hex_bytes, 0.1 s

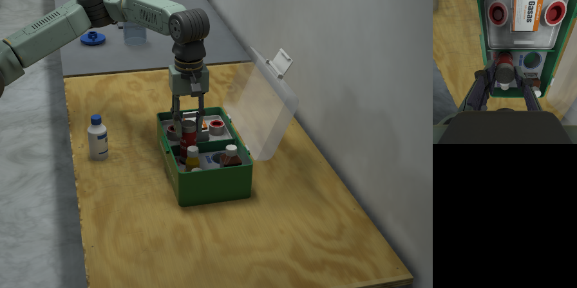R -50 734 1311, -1 100 0, 97 1 25, 37. Base. Camera 883, 1 51 86, 100 -2 0

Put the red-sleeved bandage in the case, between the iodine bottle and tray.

801801819800800800B3A800800800
